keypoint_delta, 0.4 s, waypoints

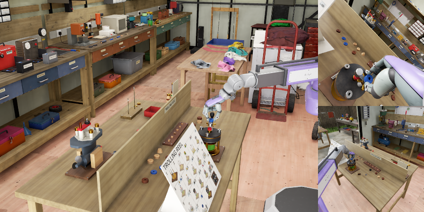R 276 716 1669, 1 100 0, -99 1 15, 17, tips 15 32 121, 23 65 122, 6 64 122, -8 30 74, -17 31 65. Base. Camera 907, 0 36 93, 100 0 0

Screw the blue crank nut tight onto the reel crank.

R500500499472499487524499514t501510497i499496499m500495498r500499495l501500495 B500500500
